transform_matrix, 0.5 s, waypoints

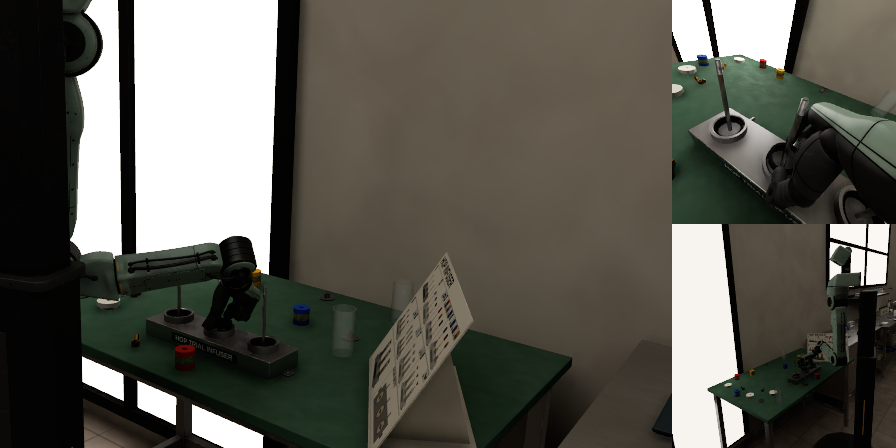R 375 -164 61, 4 40 -92, 99 -11 0, 27, tips 23 25 129, 22 89 131, 8 52 85, -13 49 75. Base. Camera -1035 -795 660, 94 25 -23, 27 -96 5
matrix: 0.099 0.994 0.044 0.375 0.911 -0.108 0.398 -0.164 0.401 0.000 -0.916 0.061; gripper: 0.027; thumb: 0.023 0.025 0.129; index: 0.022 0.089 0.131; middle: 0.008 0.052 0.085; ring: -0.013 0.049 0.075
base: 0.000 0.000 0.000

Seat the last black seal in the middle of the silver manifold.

matrix: 0.099 0.994 0.044 0.372 0.911 -0.108 0.397 -0.164 0.399 0.001 -0.917 0.059; gripper: 0.028; thumb: 0.023 0.024 0.129; index: 0.022 0.090 0.132; ring: -0.013 0.049 0.076
